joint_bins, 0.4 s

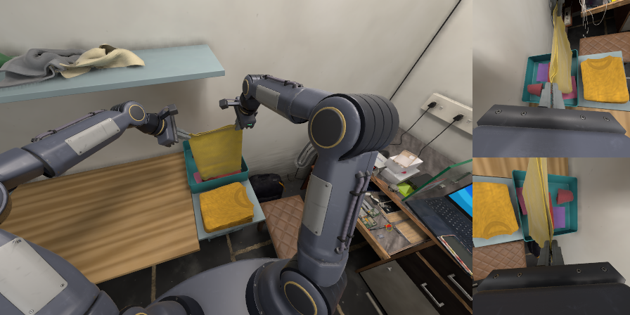R joints -22 28 -21 78 -3 53 89, 601 -187 1137, 40 15 -90, 91 2 41, 3. L joints 11 39 42 79 -21 45 -72, 596 19 1138, 34 -58 -74, -91 -1 -41, 2. Torso joints 557. Base. Camera 49 -22 1570, 65 -19 -73, -28 -96 0

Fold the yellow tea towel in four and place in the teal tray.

128 128 128 128 128 128 128 14 128 128 128 128 128 128 128 5 128 128 128 128
